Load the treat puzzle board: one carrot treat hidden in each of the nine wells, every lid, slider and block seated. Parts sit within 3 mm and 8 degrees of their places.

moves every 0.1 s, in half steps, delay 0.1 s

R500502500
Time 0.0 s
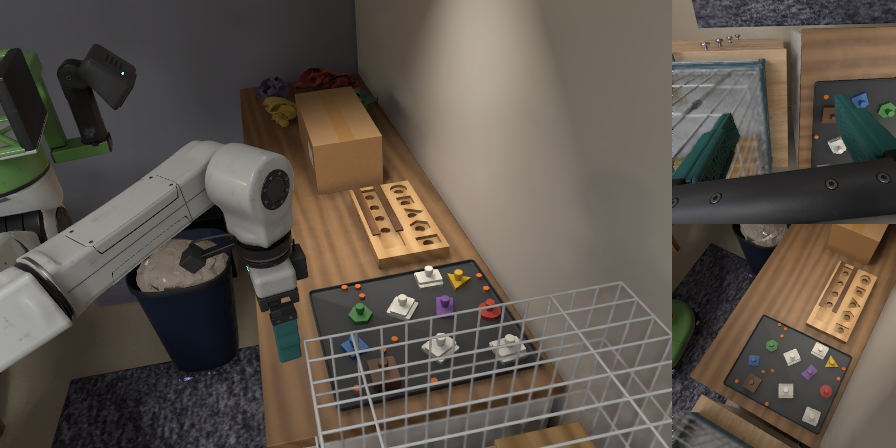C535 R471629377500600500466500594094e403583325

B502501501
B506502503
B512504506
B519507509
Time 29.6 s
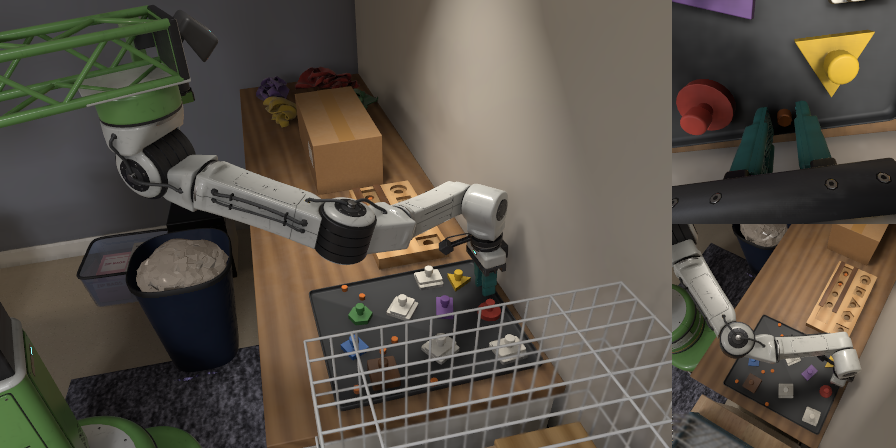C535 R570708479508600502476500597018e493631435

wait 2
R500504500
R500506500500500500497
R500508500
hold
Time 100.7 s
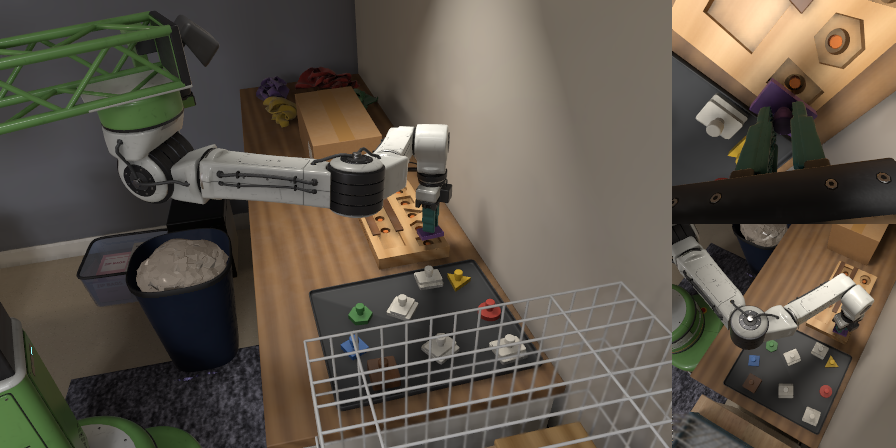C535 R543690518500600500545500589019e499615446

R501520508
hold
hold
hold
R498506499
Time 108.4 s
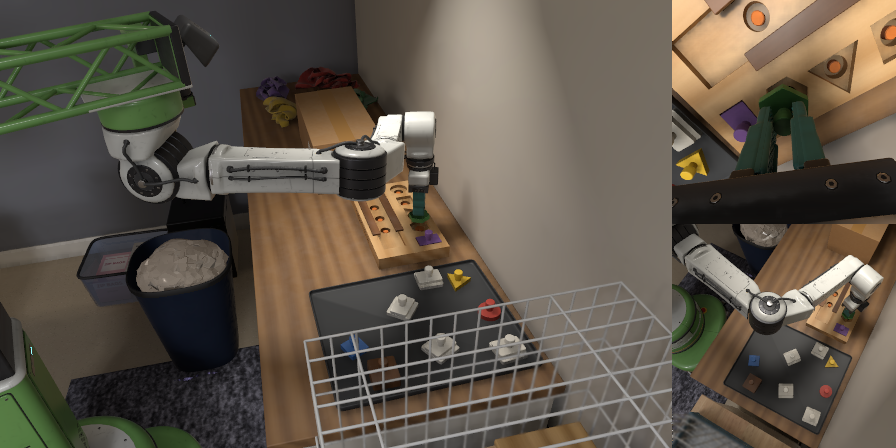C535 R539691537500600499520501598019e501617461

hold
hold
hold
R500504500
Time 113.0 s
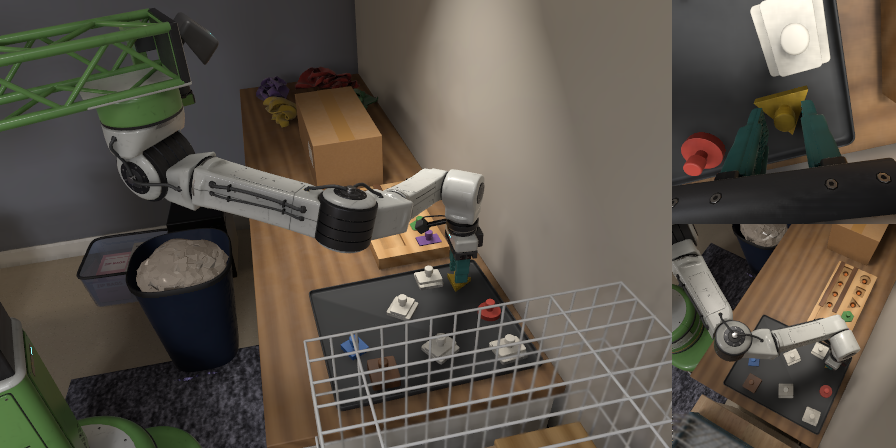C535 R556705487500600500492500600035e494623432

hold
hold
hold
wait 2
R499484502
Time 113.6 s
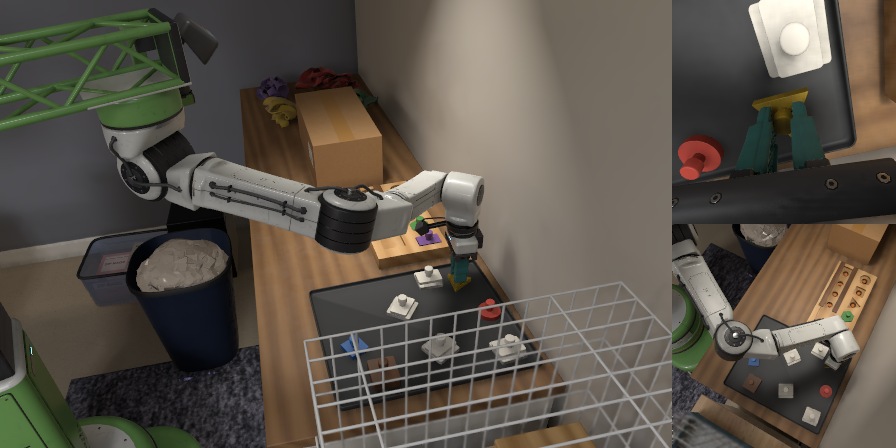C535 R556705487500600500492500600019e494624432

R498466506e502470494
R493446525e509458505
R485436550
R478436575
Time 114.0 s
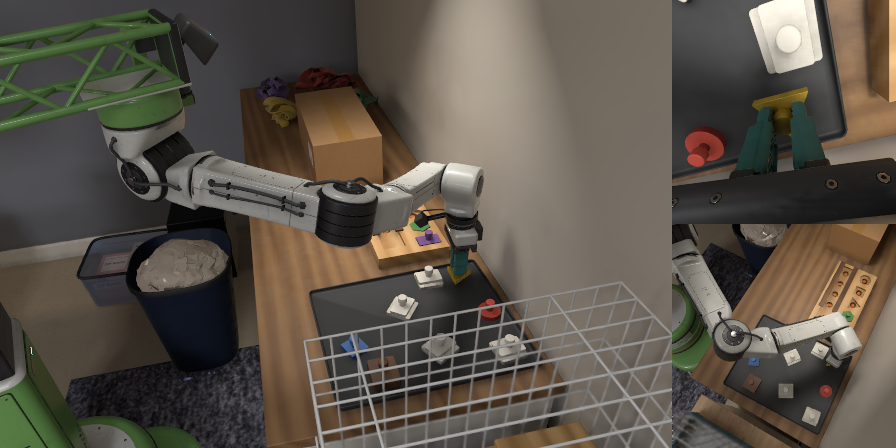C535 R555697491501600500492500600019e495617433

R475446588
R473458596499498502500e520472558
R470466600e517470561
R470474602500498500500
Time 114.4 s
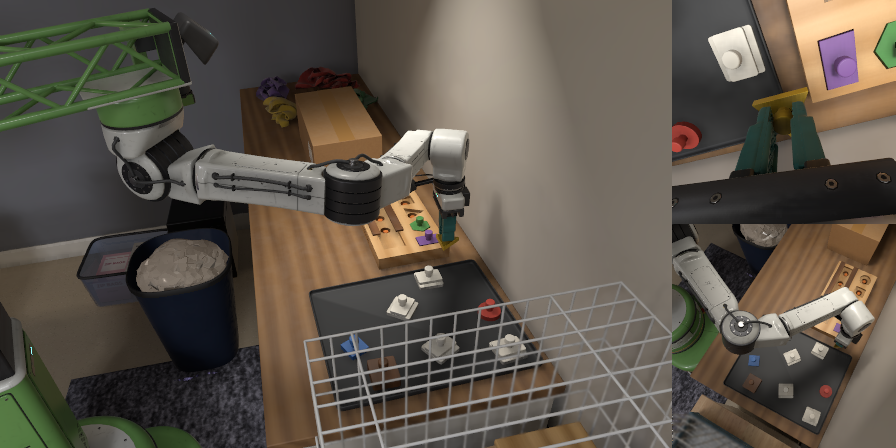C535 R550687507500600500492500600019e498613440

R469480604
R471486605
R468496605503498500500
R469510604e507502583
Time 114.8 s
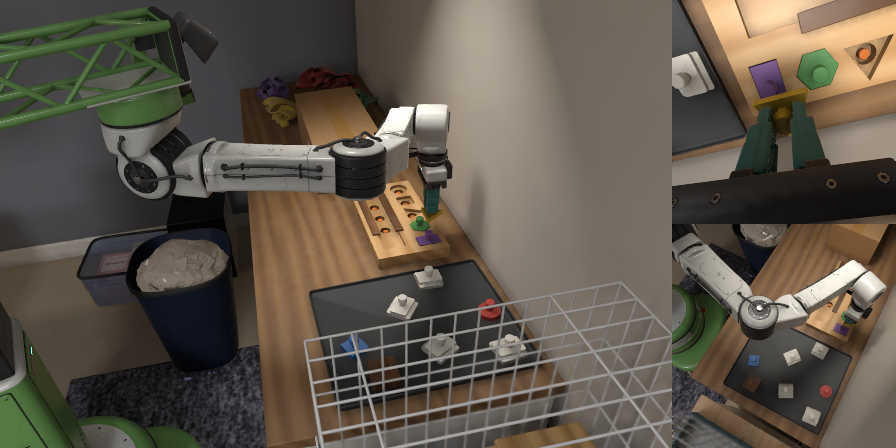C535 R543682528500600499491501600019e501611455

R470522600500498500500e501504587
R477538582e498516578
R483552559e494524555
R490552531
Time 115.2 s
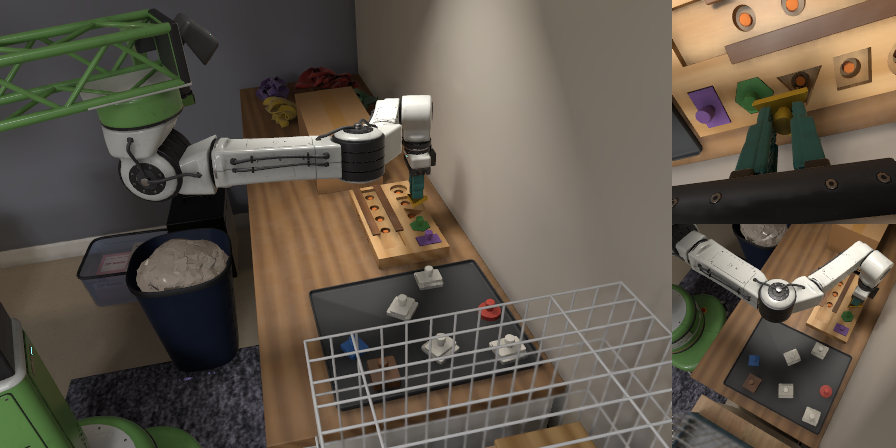C535 R537687550500600499489501599019e500615475

R495540512
R500520503
R500508500
hold
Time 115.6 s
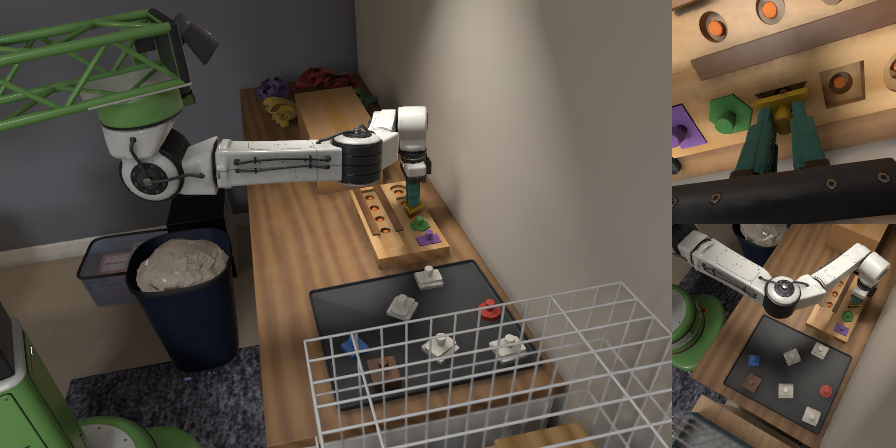C535 R536694553500600500490500599019e500619477

hold
hold
R500504500
R500510500
R498514499500498500500
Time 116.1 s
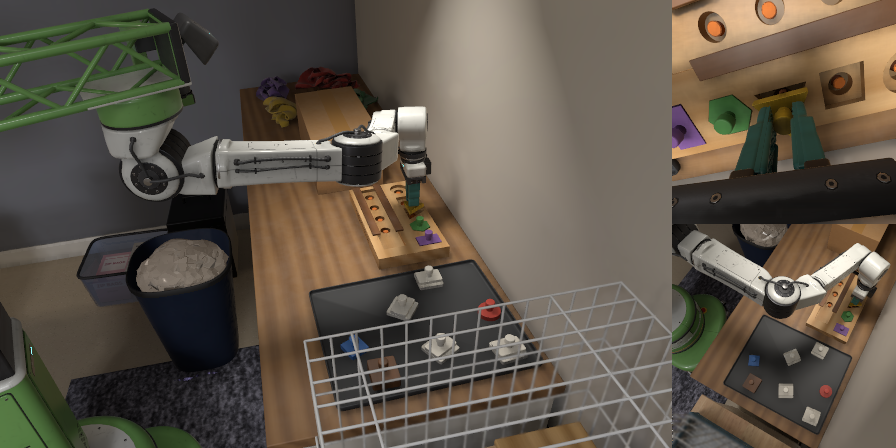C535 R536694553500600500489500599019e500619477

R498514499
R498512499
R500512500
R500512500
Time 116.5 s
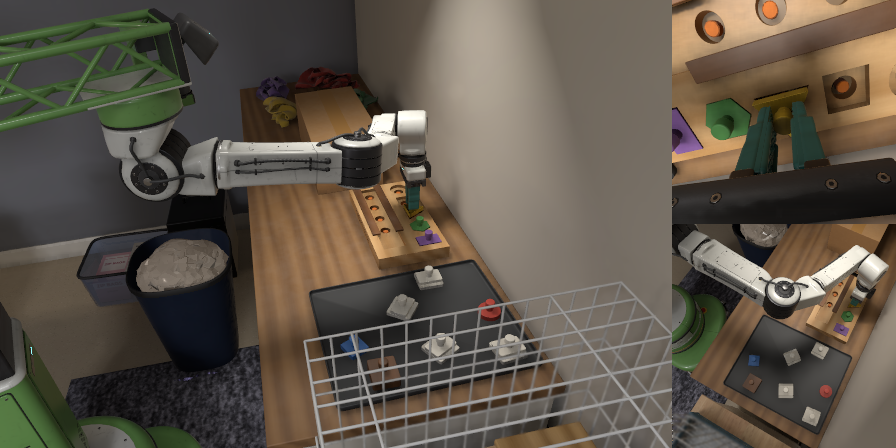C535 R536697553500600500489500599019e500621477

R500514500
R500514500
R500510500
R500506500500500500511
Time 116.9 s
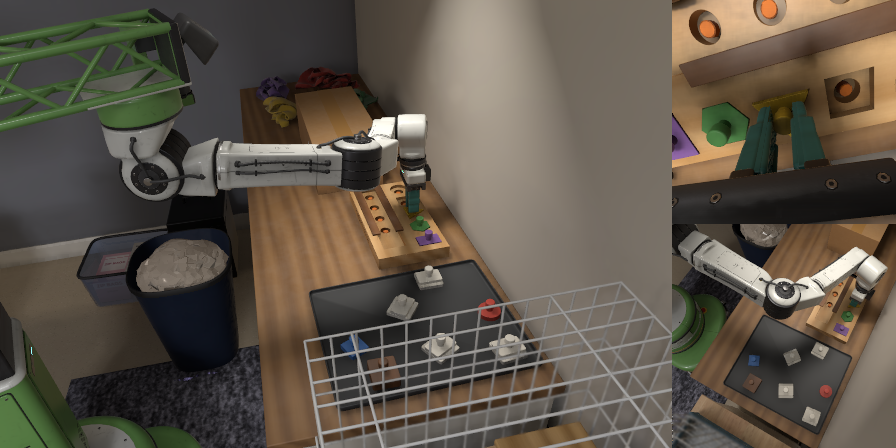C535 R536699553500600500489500599019e499622477

hold
hold
hold
hold
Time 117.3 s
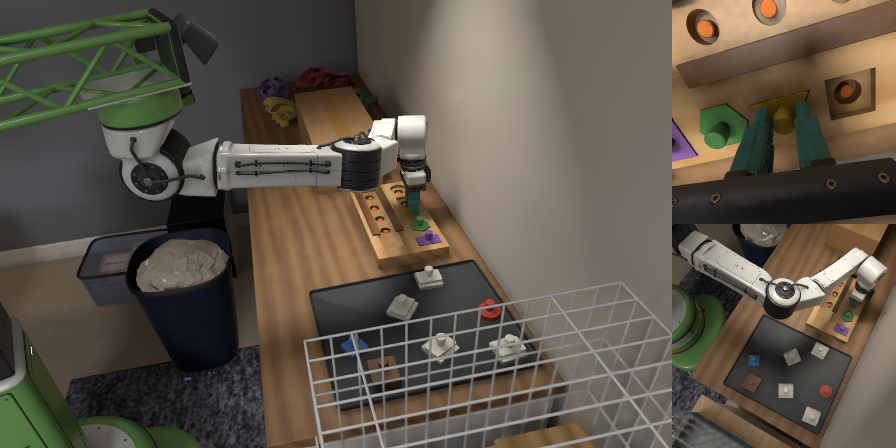C535 R536700553500600500489500599030e499622477

hold
R498488499
R497472495
R490456474e507464459
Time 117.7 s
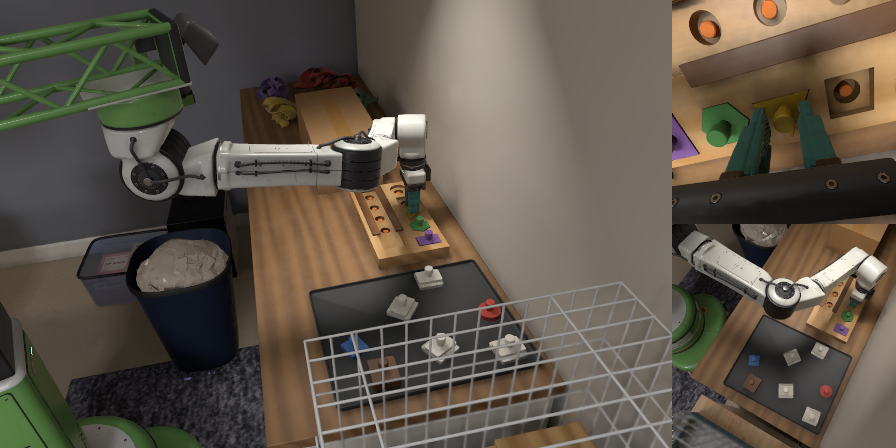C535 R536697552500600500489500599030e500621476

R481454448500498500505e509458432
R471464419500496500500e506464407
R464478406500494500500
R460488397499494502500
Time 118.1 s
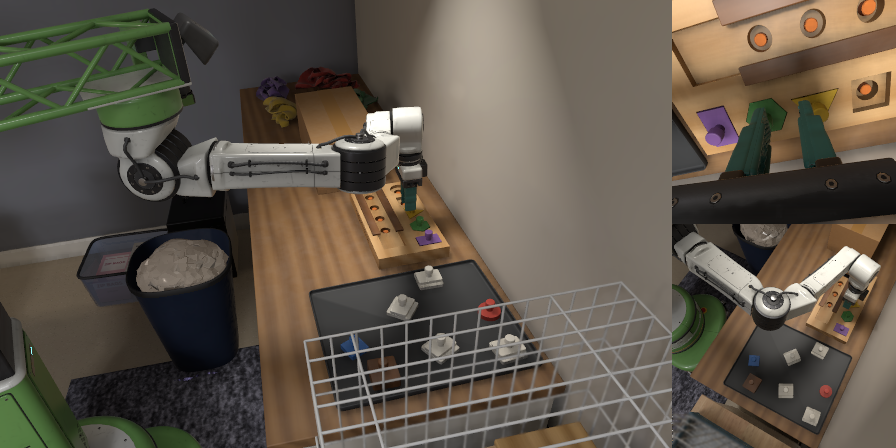C535 R530689538501600500486500599035e501614458

R461492396499494502500
R461496396499494502500e478482397
R459500396499494502500e471480396
R459502396500494500500e466480400
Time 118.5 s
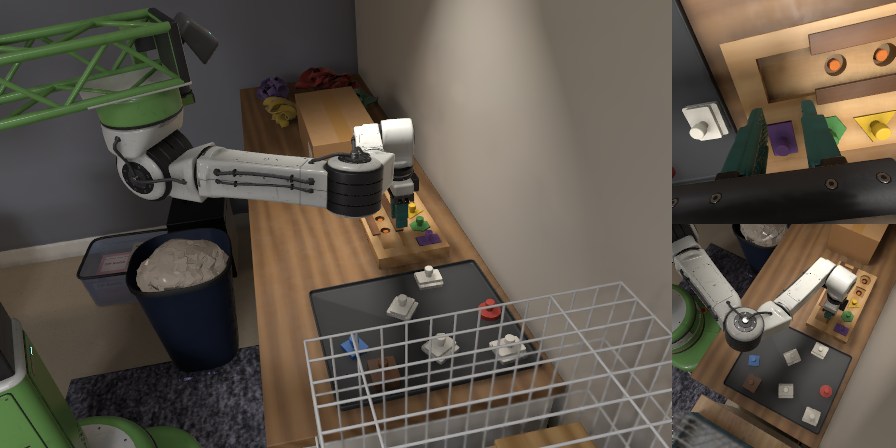C535 R523687519501600500482500598035e498612441

R461502396500494500500
R460500397500494503500
R460504397500494503500
R460506397499494502500
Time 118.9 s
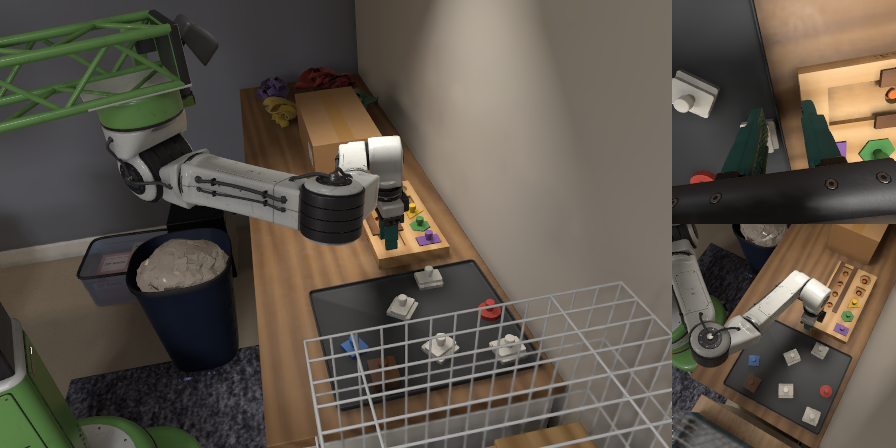C535 R515687497500600501478500598035e489610420

R460506397499494502500e436478417
R462508399499494502500
R462510399500494500500
R460510397500494500500
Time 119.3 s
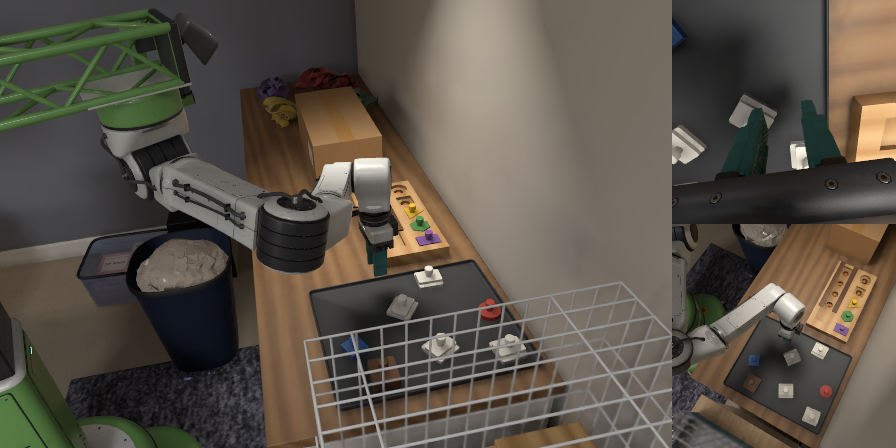C535 R506688473500600500473500596035e472607397

R460510397500494500500
R462514399499494502500e410480436
R462516401499494502500e411478445
R466518410500494500500e415486456
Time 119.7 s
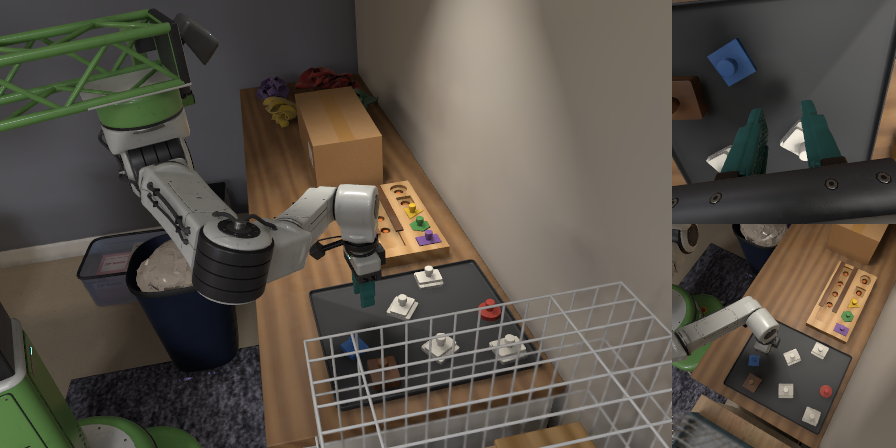C535 R498691451500600500469500595035e453605383

R471522425e427492466
R479526449
R489524473
R496518489
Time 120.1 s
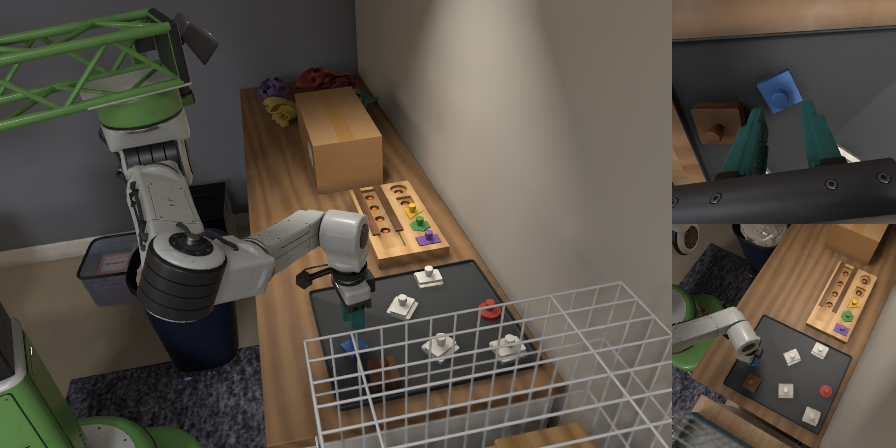C535 R493694440500600501467500594035e442605379

hold
hold
hold
R502516501500498500500
R503532503
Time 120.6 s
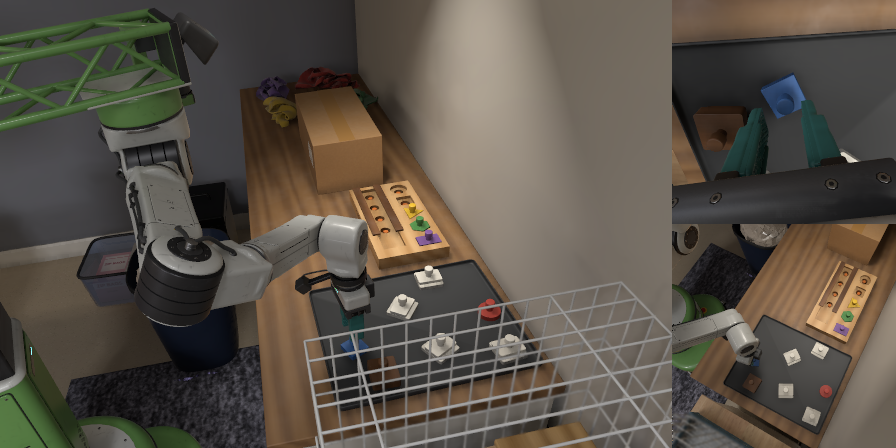C535 R493696439500600500467500595035e441606378

R502542501
R500542500500500500466
R500532500
R500520500
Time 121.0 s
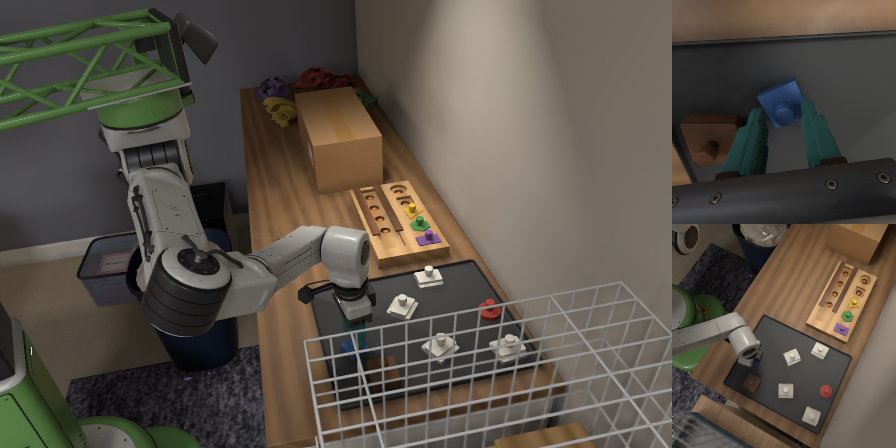C535 R493704439500600501466499594035e443613379

hold
R500504500
hold
hold
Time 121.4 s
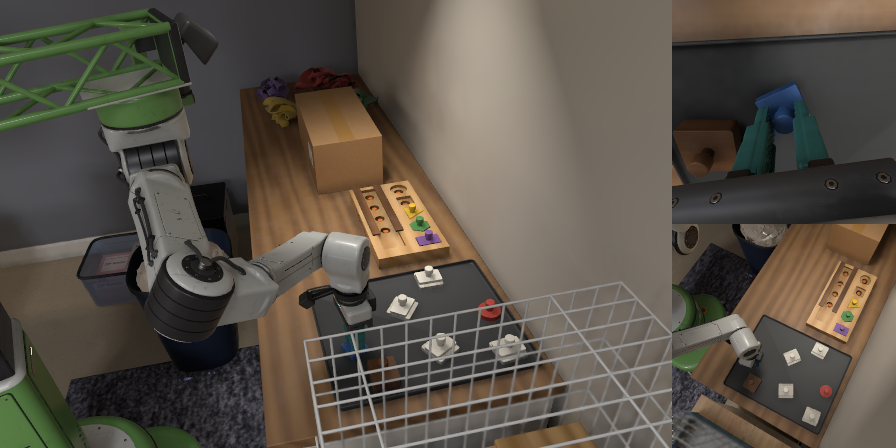C535 R494705439500600501466500594019e443614379

hold
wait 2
R501488506
R503470515
R513462544498504499500
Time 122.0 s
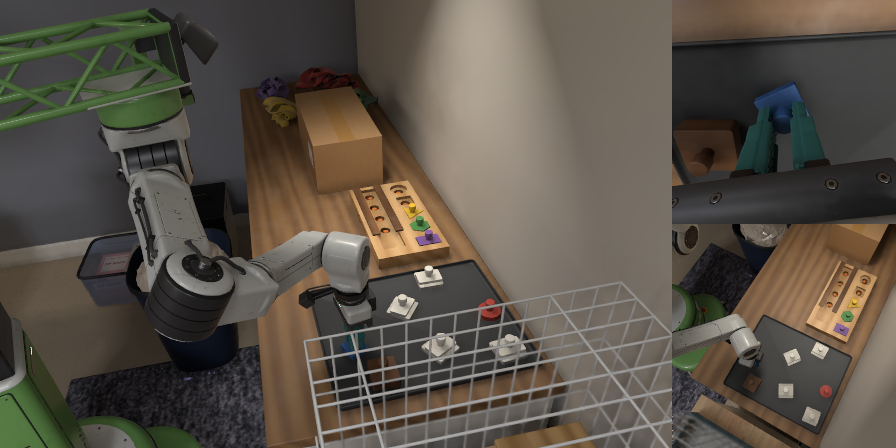C535 R494704440500600500467500594019e443612379

R524462574500506500500e568480530
R531464595499508502500
R531466601500510500500
R533470605500510500500
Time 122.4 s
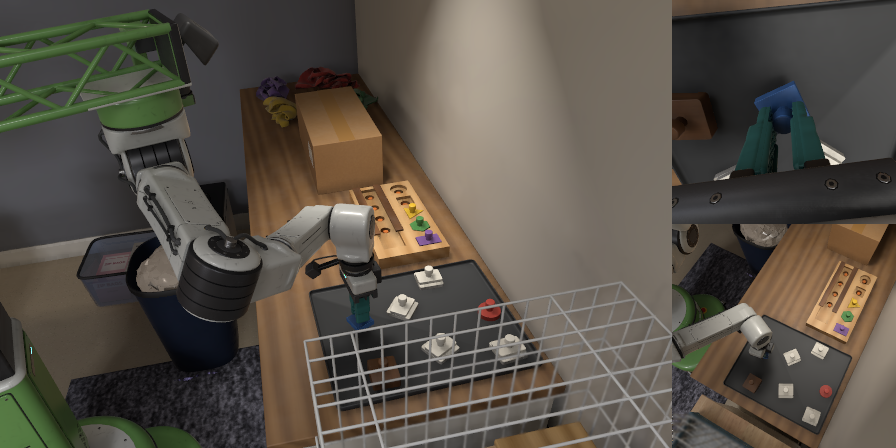C535 R498696453500600500470500595019e455610385

R533474605500510500500
R532474606500510500500
R532476606501508498500e579492578
R533478608501508498500
